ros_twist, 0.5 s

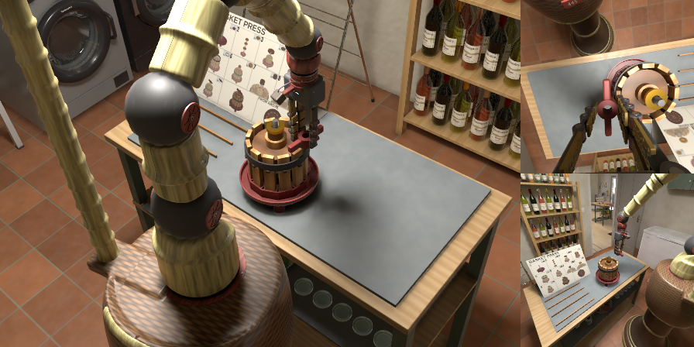R 504 1 269, 0 0 -100, 32 95 0, 38. Base. Camera -533 -540 1315, 59 39 -71, 49 -87 -7

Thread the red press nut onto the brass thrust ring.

twist: {linear: {x: 0.049, y: 0.172, z: 0.057}, angular: {x: 0.00, y: 0.00, z: 0.18}}
gripper: {position: 0.028}
cmd_vel: {linear: {x: 0.000, y: 0.000}, angular: {z: 0.000}}
